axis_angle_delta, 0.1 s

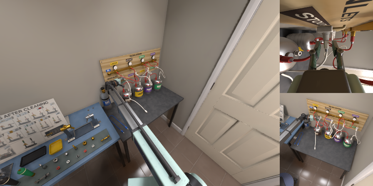R 993 287 317, 79 -58 -19, 11 -17 98, 36. Head -4 38. Camera 41 164 865, 78 -5 -62, -6 -100 0

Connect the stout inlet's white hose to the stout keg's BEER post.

position: -1.3 0.5 0.2; rotation: 0.00 -0.02 -1.00 0.5
head: -0.2 0.0
